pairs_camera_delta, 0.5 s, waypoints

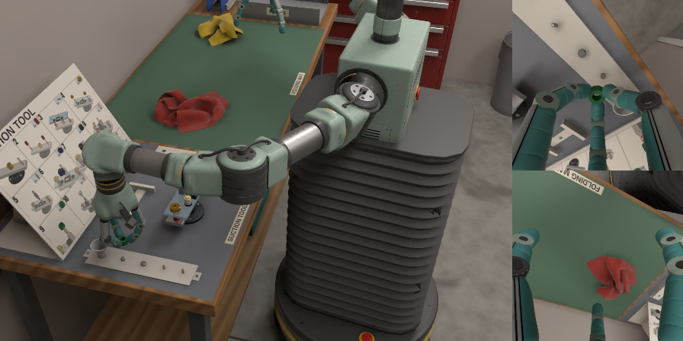R 24 -446 1717, 1 78 62, -36 58 -73, 142, tips 0 -82 147, 71 41 147, -71 41 147. L -296 148 1282, 0 78 63, -45 56 -70, 16, tips 0 15 147, 15 -9 147, -13 -7 147. Base. Camera 1784, 0 -78 -63

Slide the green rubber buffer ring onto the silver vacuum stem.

R: position x=+0 y=+0 z=+0 rotation rx=-0.1 ry=+0.0 rz=+0.0 | L: position x=+65 y=-116 z=+18 rotation rx=-0.1 ry=-17.4 rz=-14.2 grip=-15 thumb thumb_x=+0 thumb_y=-7 thumb_z=-3 index index_x=-8 index_y=+5 index_z=-4 middle middle_x=+7 middle_y=+4 middle_z=-4 | base forward=+0 left=+0 turn_left=+0.0
